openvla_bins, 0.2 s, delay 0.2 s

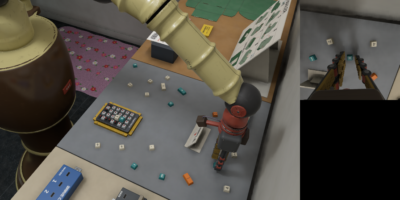R 214 187 835, -1 67 74, -28 71 -65, 27. Base. Camera 779, 0 -67 -74

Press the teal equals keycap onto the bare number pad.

128 130 130 128 128 128 52 128 128 128
